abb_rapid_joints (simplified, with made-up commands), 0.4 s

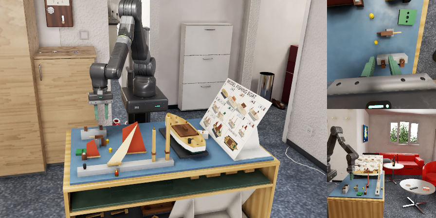R joints 27 45 82 0 53 -29, 499 -299 142, 0 0 -100, 2 -100 0, 34. Torso joints 480. Base. Camera 1912 -375 713, -90 24 -35, 25 97 3
MoveAbsJ [27.3,44.6,82.0,0.3,53.1,-28.6], v10, fine, tool0;
g_MoveTo 34.4;
Set_torso [480.4];
Set_base [0.0,0.0,0.0];

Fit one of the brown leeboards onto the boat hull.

MoveAbsJ [36.8,47.6,81.4,0.2,50.9,-37.5], v300, fine, tool0;
Set_base [0.0,0.1,0.0];
